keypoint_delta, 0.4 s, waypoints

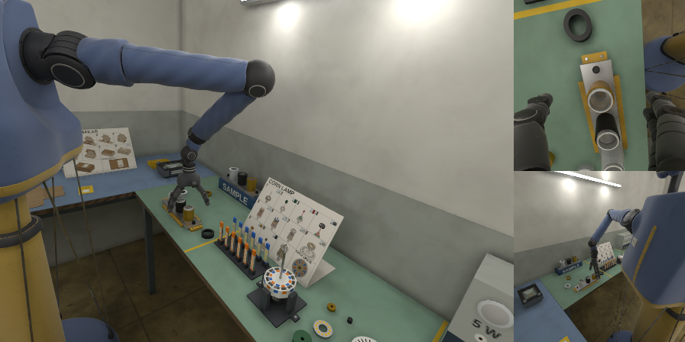R -270 634 1115, 0 100 0, -89 1 -45, 152, tips 0 -92 176, 15 91 178, -15 91 178. Base. Camera 730, 4 36 93, 100 -10 0

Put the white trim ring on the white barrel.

R490487527488499482516500514t500515500i500486500m500486500 B500500500
